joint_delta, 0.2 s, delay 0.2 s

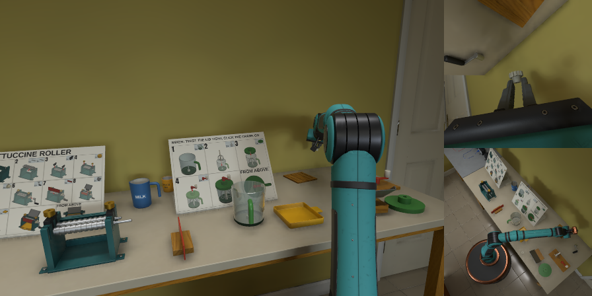R joints 45 15 84 8 28 2, 720 -647 163, 61 -52 -60, 73 66 17, 16. Base. Camera -170 430 472, 84 -49 -23, -51 -86 -3

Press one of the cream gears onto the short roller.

R451420544460534617484 B500500500
